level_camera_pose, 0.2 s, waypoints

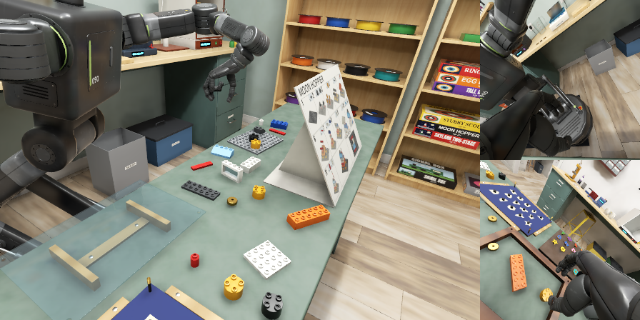R -454 301 -34, 1 100 0, 92 -1 -39, 46, tips 15 16 124, 24 77 125, 6 78 125, -10 41 66, -21 39 59. L -46 290 962, 0 100 0, 98 0 -19, 46, tips 15 -16 124, 24 -77 125, 6 -77 125, -10 -40 66, -22 -40 59. Base. Camera 1173, 4 49 87, 100 -8 0
R386575241501600500592499461046t500500500i500500500m500500500r500500500l500500500 L488572491500600500598500481046t500500500i500500500m500500500r500500500l500500500 B500500500

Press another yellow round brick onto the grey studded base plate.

R383582237500600500593500464047l501500500 Lm500499500l500500499
